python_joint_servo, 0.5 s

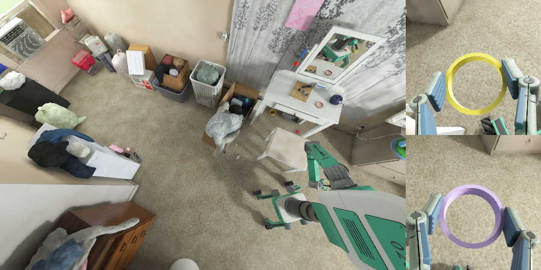R joints 37 33 68 117 -35 70 95, 299 -68 269, 73 39 -56, 47 -88 0, 71. L joints 31 42 68 121 -42 79 104, 279 159 268, 81 -20 -55, -24 -97 1, 67. Torso joints 259. Base. Camera -783 413 1771, 3 35 -94, 97 -25 -6
right.servo_j([0.639, 0.576, 1.180, 2.038, -0.619, 1.225, 1.664])
right.gripper.move(0.071)
left.servo_j([0.542, 0.732, 1.185, 2.112, -0.734, 1.379, 1.809])
left.gripper.move(0.067)
torso.move(0.259)
base.move(0.000, 0.000, 0.000)

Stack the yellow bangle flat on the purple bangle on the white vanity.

right.servo_j([0.640, 0.579, 1.180, 2.038, -0.621, 1.221, 1.667])
right.gripper.move(0.060)
left.servo_j([0.543, 0.729, 1.186, 2.112, -0.731, 1.381, 1.805])
left.gripper.move(0.060)
base.move(0.012, -0.017, 0.058)
